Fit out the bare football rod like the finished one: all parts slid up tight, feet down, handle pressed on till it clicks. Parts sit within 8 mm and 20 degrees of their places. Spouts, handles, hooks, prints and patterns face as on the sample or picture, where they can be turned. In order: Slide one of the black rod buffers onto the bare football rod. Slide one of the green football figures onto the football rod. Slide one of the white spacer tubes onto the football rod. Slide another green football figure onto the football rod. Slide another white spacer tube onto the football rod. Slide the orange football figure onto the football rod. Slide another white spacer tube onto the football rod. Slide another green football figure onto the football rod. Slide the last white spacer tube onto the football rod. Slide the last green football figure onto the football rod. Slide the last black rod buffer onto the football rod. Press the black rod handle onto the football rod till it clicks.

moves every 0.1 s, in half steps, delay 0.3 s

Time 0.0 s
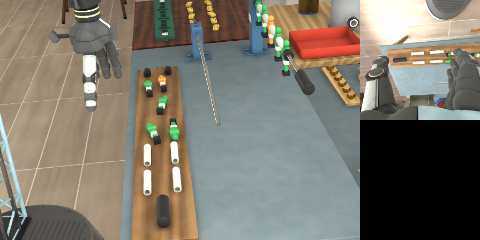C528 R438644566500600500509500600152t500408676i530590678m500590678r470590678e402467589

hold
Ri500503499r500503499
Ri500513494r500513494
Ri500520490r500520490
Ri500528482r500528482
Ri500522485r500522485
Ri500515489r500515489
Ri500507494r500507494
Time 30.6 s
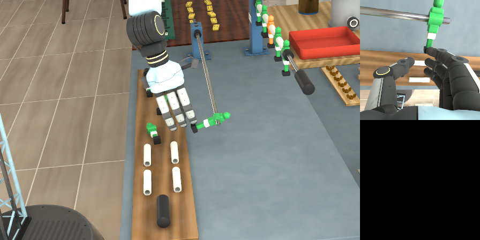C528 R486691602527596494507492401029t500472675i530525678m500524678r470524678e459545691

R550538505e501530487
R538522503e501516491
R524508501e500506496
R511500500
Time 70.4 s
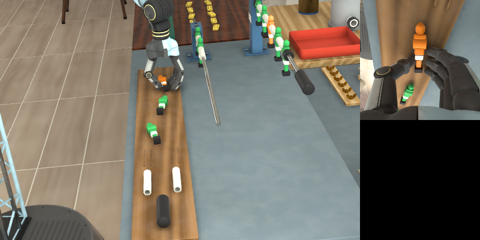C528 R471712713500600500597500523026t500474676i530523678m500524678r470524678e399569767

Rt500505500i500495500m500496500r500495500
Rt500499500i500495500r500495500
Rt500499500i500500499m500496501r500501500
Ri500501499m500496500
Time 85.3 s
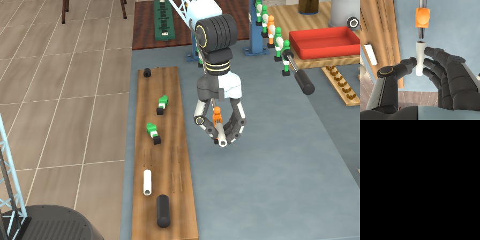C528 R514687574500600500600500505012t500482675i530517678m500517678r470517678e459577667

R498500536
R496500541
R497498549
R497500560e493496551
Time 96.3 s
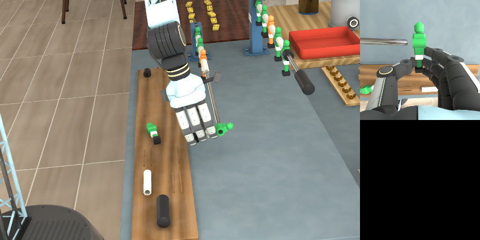C528 R501690580526596494503493400007t500481674i530514678m500512678r470516677e460560679

hold
R501500502
R500500504
R499498509
R497498514
R497498519e496504521
R497500525500498500500e495502528
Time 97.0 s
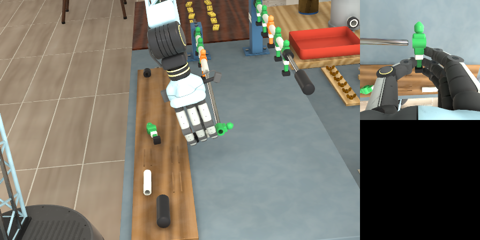C528 R501691581526596494503493400007t500481674i530514678m500512678r470516677e460560679

R499500529
R499500535500496500500t500537479i500475488
R497500540
R497500540500496500500
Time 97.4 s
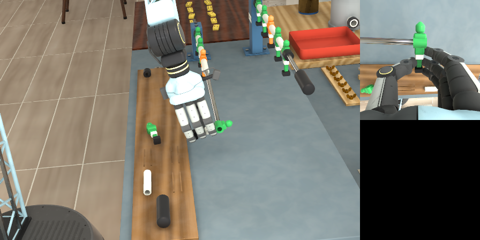C528 R500690585526596493504492400007t500481674i530515678m500512678r470516677e460560683

R498500536500496500500e492502532
R499500529e493500529
R498500520
hold
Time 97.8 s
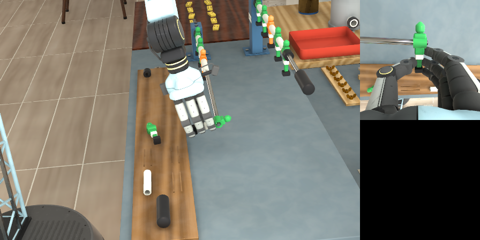C528 R500690592526596493505492400007t500481674i530515678m500512678r470516677e459558688

R500500504500498500500
hold
hold
Rt500520492i500487495m500487495r500488496
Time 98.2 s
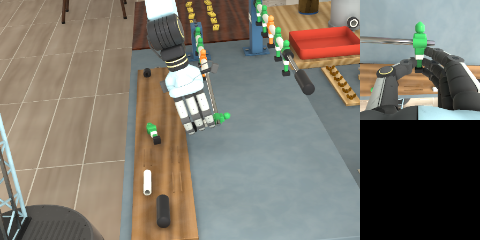C528 R500690595526596493505492400007t500481674i530515678m500512678r470516677e458558692

R499498503t500499500i500499500m500499500r500499500
R493490503i500501500m500501500r500501500
R487484505
R473476509t500500499i500500499m500501499r500501499
R460474513r500502500
R447490522t500496500i500502499m500504499r500506500e491490534
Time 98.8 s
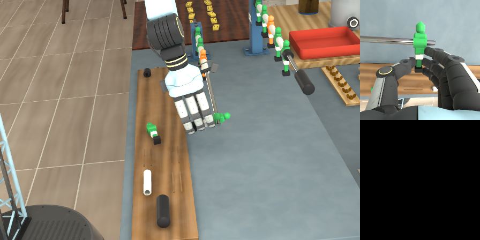C528 R499690595526596493506492401011t500479675i530517679m500513678r470516678e458558692

R440514532t500491500i500509500m500508498r500509501e487512540
R458542529t500490501i500510500m500512499r500509501
R484564518t500493501m500508499r500507500
R510576504t500498501m500504500r500504500e497556488
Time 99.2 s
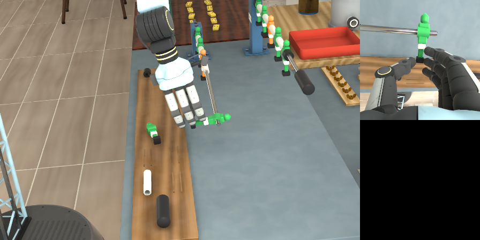C528 R492685598527596493506492401017t500478675i530518678m500518678r470519677e457554697

R533574501
R545558503
R549538503
R538520502
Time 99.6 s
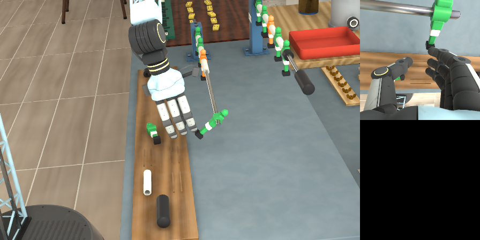C528 R488697602526596494506492401037t500469676i530528678m500529678r470528678e456562699

R524508501
R512502502
hold
hold
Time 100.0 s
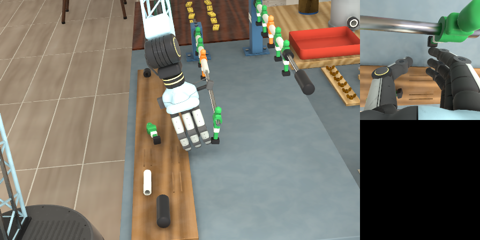C528 R497707602526596494506492401036t500470676i530528678m500529678r470528678e456568694

hold
R492496492498492501500e497510503
R485494485497482503500e496518502
R474488470494468507500
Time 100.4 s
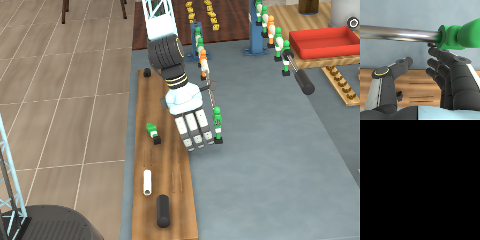C528 R498707603526596494506492401036t500470676i530528678m500529678r470528678e456568694

R464484456491456510500
R453480444488444514500e498528486
R447478436488436514500e497536482
R443478433491432515500e497544471
